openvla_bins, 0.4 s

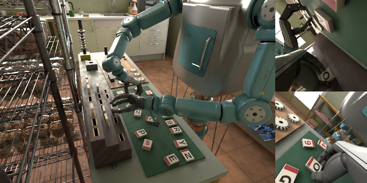R -27 18 872, -2 84 54, 97 -11 20, 28, tips 15 24 125, 21 67 126, 4 67 126. L -99 67 665, -93 28 -23, 35 53 -77, 28, tips 15 -23 125, 21 -65 126, 4 -66 125. Base. Camera 501, 3 -85 -53

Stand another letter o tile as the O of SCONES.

128 119 122 128 128 128 36 128 131 127 128 128 127 128 131 128 128 128 128 128 128 128 35 128 128 128 128 128 128 128 128 128 128 128 128
